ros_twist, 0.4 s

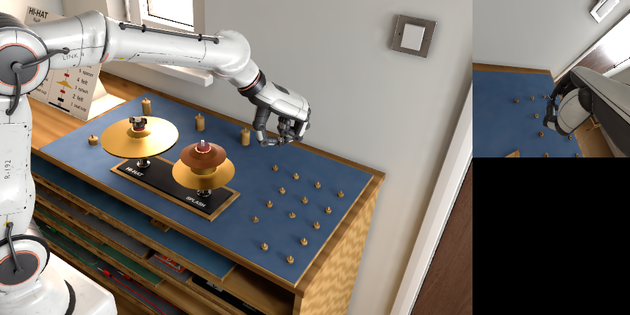R 644 -235 149, 2 -3 -100, 74 -67 4, 3, tips 24 49 154, 26 83 156, 9 64 90, -15 61 79, -31 59 72. Base. Camera -180 -644 752, 68 45 -58, 56 -83 2

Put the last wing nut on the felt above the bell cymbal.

twist: {linear: {x: -0.107, y: 0.097, z: 0.069}, angular: {x: -0.01, y: 0.02, z: 0.71}}
gripper: {position: 0.000}
thumb: {thumb_x: 0.000, thumb_y: 0.000, thumb_z: 0.000}
index: {index_x: 0.000, index_y: 0.000, index_z: 0.000}
middle: {middle_x: 0.000, middle_y: 0.000, middle_z: 0.000}
ring: {ring_x: 0.000, ring_y: 0.000, ring_z: 0.000}
little: {little_x: 0.000, little_y: 0.000, little_z: 0.000}
cmd_vel: {linear: {x: 0.000, y: 0.000}, angular: {z: 0.000}}
